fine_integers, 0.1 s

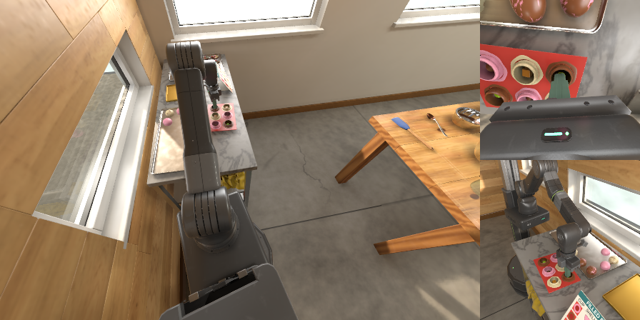R 733 -196 38, 0 0 -100, 100 -6 0, 0. Base. Camera -101 -27 692, 52 -21 -83, -37 -93 0
73319,-19605,3780,-22875,-21472,-19,0,0,0,0

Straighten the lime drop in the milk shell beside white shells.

73397,-19557,4380,-22928,-21418,-24,0,-4,-8,0
